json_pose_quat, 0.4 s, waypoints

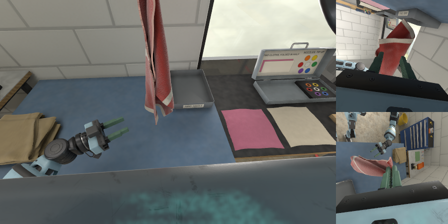R 469 -6 1417, -26 66 -71, -8 72 69, 4. L 396 147 988, 44 -90 0, 90 44 -1, 45. Base. Head -4 52. Camera 105 -5 1423, 62 -4 -79, -7 -100 0
{"right": {"position": [0.469, -0.006, 1.417], "rotation": [0.105, 0.086, -0.920, -0.367], "gripper": 0.004}, "left": {"position": [0.396, 0.147, 0.988], "rotation": [0.600, 0.369, 0.601, -0.376], "gripper": 0.045}, "base": [0.000, 0.000, 0.000], "head": [-0.067, 0.905]}

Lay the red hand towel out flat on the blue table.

{"right": {"position": [0.468, -0.006, 1.417], "rotation": [0.105, 0.084, -0.920, -0.367], "gripper": 0.002}, "left": {"position": [0.354, 0.117, 0.991], "rotation": [0.646, 0.283, 0.648, -0.289], "gripper": 0.052}, "head": [-0.069, 0.902]}
